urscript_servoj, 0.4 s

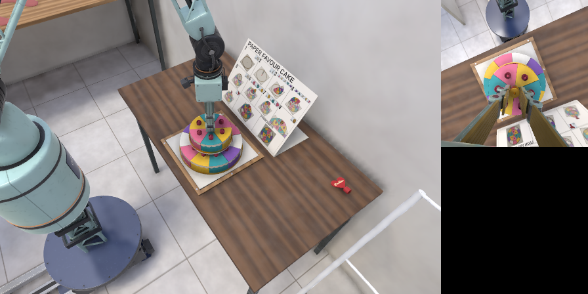R joints 17 38 123 0 19 -166, 629 -189 169, 0 0 -100, 52 85 0, 26. Torso joints 201. Base. Camera 265 -797 971, 33 49 -80, 83 -56 0
servoj([0.3054, 0.6561, 2.1533, 0.0001, 0.3313, -2.9014])
rq_move(217)
set_torso([0.201])
set_base([0.000, 0.000, 0.0000])

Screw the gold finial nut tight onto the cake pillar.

servoj([0.3054, 0.6593, 2.1532, -0.0013, 0.3289, -2.3885])
rq_move(255)
set_base([0.000, 0.000, -0.0001])
